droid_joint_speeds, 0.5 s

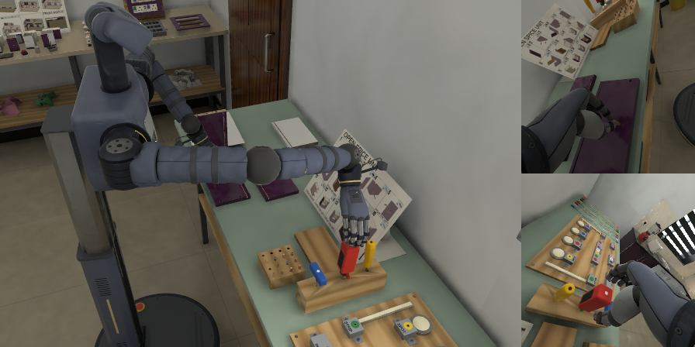R joints 91 12 -119 46 -104 96 -60, 669 -276 1110, -7 -11 -99, 3 -99 11, 68, tips 15 6 124, 21 88 125, 4 89 125, -13 89 122, -27 91 109. L joints -8 79 -48 121 16 -19 36, 301 290 914, 0 0 -100, -78 62 0, 0, tips 15 -38 125, 16 -54 125, 6 -44 73, -10 -40 65, -21 -39 58. Torso joints 889. Base. Camera 252 -1167 2086, 12 77 -63, 99 -15 1

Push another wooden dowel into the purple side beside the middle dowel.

[0.00, 0.00, 0.00, 0.01, 0.00, 0.00, 0.00, 0.30, 0.000, 0.000, 0.000, 0.000, 0.000, 0.000, 0.000, 0.000, 0.000, 0.000, 0.000, 0.000, 0.000, 0.000, 0.000, 0.00, 0.00, 0.00, 0.00, 0.00, 0.00, 0.00, 0.92, -0.001, 0.017, 0.001, -0.003, -0.021, 0.001, 0.000, 0.000, 0.003, 0.000, -0.001, 0.003, 0.000, 0.000, 0.000, 0.000, 0.000, 0.000, 0.000]
